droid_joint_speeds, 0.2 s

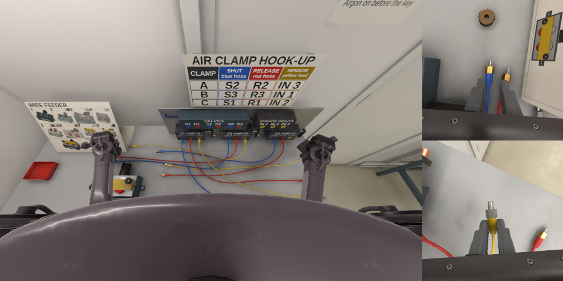R joints -4 7 27 93 9 -79 27, 413 -494 84, 13 -26 -96, -88 -48 1, 12. L joints 3 18 19 76 7 -79 66, 427 532 50, -1 31 -95, 100 4 0, 23. Torso joints 933. Base. Head 0 60. Camera 121 0 777, 50 0 -87, 0 -100 0

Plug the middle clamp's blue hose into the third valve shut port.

[0.05, -0.14, 0.21, 0.09, -0.44, 0.07, -0.44, 1.00, 0.00, 0.00, 0.00, 0.00, 0.00, 0.00, 0.00, 0.79, 0.000, 0.000, 0.000, 0.00, 0.00, 0.00]
